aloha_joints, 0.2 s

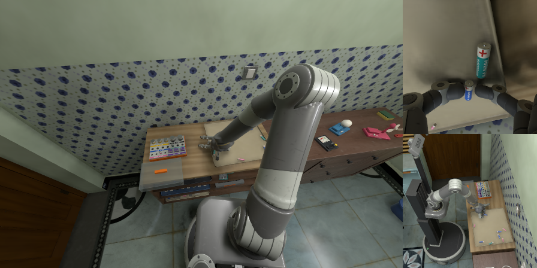R joints 18 36 32 135 -133 27 44, 542 85 863, 44 3 -90, 18 98 12, 14, tips 0 -20 157, 30 122 160, 0 18 160, -30 125 157. Torso joints 789. Base. Camera 15 162 1652, 62 4 -78, 7 -100 0
[0.308, 0.635, 0.553, 2.348, -2.317, 0.464, 0.761, 0.09, 0.000, -0.020, 0.157, 0.030, 0.122, 0.160, 0.000, 0.018, 0.160, -0.030, 0.125, 0.157, 0.789, 0.000, 0.000, 0.000]

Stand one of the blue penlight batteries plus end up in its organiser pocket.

[0.307, 0.634, 0.553, 2.348, -2.316, 0.464, 0.761, 0.03, 0.000, -0.015, 0.157, 0.030, 0.125, 0.157, 0.000, 0.013, 0.160, -0.030, 0.125, 0.156, 0.789, 0.000, 0.000, 0.000]
